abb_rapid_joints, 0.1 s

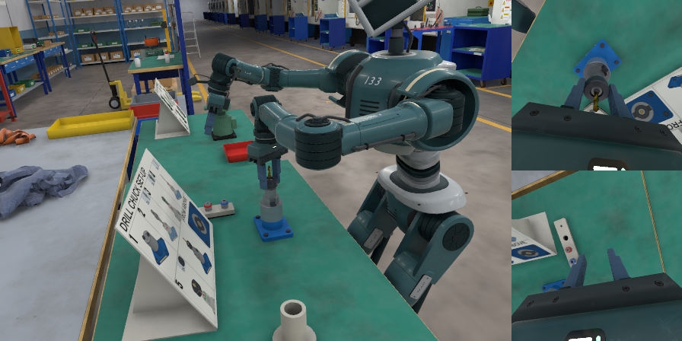R joints 83 54 -66 104 -106 97 51, 518 -272 1043, 34 -4 -94, -9 -100 1, 40. L joints 88 16 -89 104 -91 91 -150, 384 -2 950, -1 0 -100, 84 54 -1, 41. Torso joints 385. Base. Camera 599 975 1406, -16 -91 -39, -98 21 -7
T_ROB_R: MoveAbsJ [82.8,53.8,-66.2,104.3,-106.5,96.6,51.3], vmax, fine, tool0;
T_ROB_R: g_MoveTo 39.6;
T_ROB_L: MoveAbsJ [88.4,16.5,-88.8,104.1,-90.9,91.0,-149.6], vmax, fine, tool0;
T_ROB_L: g_MoveTo 41.2;
Set_torso [384.7];
Set_base [0.0,0.0,0.0];

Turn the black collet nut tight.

T_ROB_L: MoveAbsJ [88.5,16.6,-88.8,104.1,-90.9,91.1,-163.2], vmax, fine, tool0;
T_ROB_L: g_MoveTo 31.8;
Set_base [-0.1,0.0,0.0];
